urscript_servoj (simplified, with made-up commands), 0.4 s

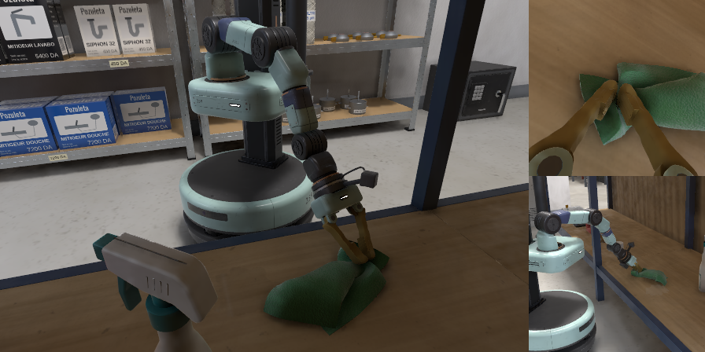R joints -63 87 68 2 -19 -2, 282 437 28, 32 62 -72, 89 -46 1, 2. Torso joints 240. Camera 749 532 418, -76 -47 -45, -51 86 -4
servoj([-1.1061, 1.5120, 1.1827, 0.0363, -0.3231, -0.0333])
rq_move(250)
set_torso([0.240])

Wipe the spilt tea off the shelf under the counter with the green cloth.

servoj([-1.1038, 1.5122, 1.1832, 0.0220, -0.3245, -0.0208])
rq_move(245)
